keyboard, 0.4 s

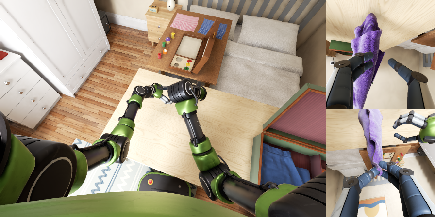R 149 648 448, 7 76 65, -97 -10 23, 0, tips 0 -9 146, 12 4 147, -12 5 147. L 63 831 520, 85 53 -6, 7 -1 100, 31, tips 0 25 145, 12 -24 146, -12 -23 146. Base. Head 8 62. Camera 1029, 0 88 47, 100 0 0

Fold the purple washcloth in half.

R> f5 s1 L> d2 f2 q1 l1
